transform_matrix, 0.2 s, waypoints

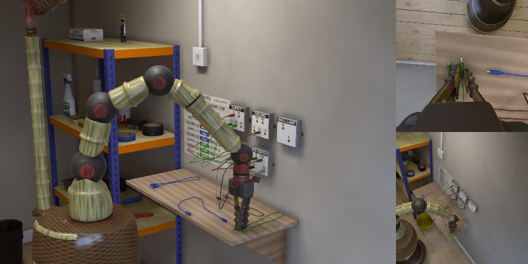R 390 -439 19, -2 0 -100, 24 97 -1, 10. Base. Camera -1266 -1382 854, 80 55 -24, 57 -82 0
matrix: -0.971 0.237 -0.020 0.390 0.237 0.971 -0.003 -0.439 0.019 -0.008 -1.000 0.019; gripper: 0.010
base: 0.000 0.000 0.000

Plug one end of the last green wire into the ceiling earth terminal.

matrix: -0.971 0.237 -0.021 0.390 0.237 0.971 -0.002 -0.438 0.020 -0.007 -1.000 0.017; gripper: 0.000
